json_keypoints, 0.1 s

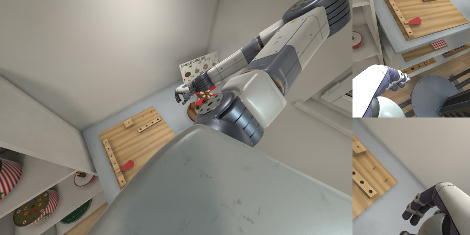R 318 -489 1028, 3 0 -100, 99 -12 3, 15, tips 15 31 124, 23 62 126, 6 61 125, -10 40 66, -22 40 59. L 151 333 1036, -57 -37 -74, -79 49 37, 96, tips 15 12 123, 21 -106 124, 4 -106 125, -13 -107 122, -28 -104 102. Base. Head -58 55. Camera 88 -61 1551, 30 -49 -82, -85 -53 0
{"right": {"points": [314.6, -488.0, 1148.2, 300.5, -486.4, 1027.7, 335.6, -490.8, 1028.8], "thumb": [15.1, 31.4, 124.4], "index": [23.3, 62.3, 125.7], "middle": [6.2, 61.3, 124.9], "ring": [-9.8, 40.5, 65.6], "little": [-21.6, 39.6, 59.3]}, "left": {"points": [219.8, 376.7, 1124.4, 105.5, 361.3, 1057.5, 197.1, 304.4, 1014.8], "thumb": [15.1, 12.0, 123.1], "index": [21.1, -105.7, 124.2], "middle": [4.0, -106.2, 125.3], "ring": [-12.5, -106.9, 121.5], "little": [-28.1, -104.4, 102.2]}, "base": [0.0, 0.0, 0.000], "head": [-1.013, 0.958]}

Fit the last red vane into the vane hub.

{"right": {"points": [334.3, -468.8, 1126.2, 320.8, -468.5, 1005.6, 356.0, -471.9, 1006.9], "thumb": [14.4, 30.9, 124.4], "index": [23.2, 62.9, 125.7], "middle": [6.2, 60.9, 124.8], "ring": [-9.8, 40.5, 65.2], "little": [-21.4, 39.6, 59.2]}, "left": {"points": [219.9, 376.6, 1124.5, 105.7, 361.3, 1057.5, 197.3, 304.3, 1014.8]}, "head": [-1.011, 0.958]}
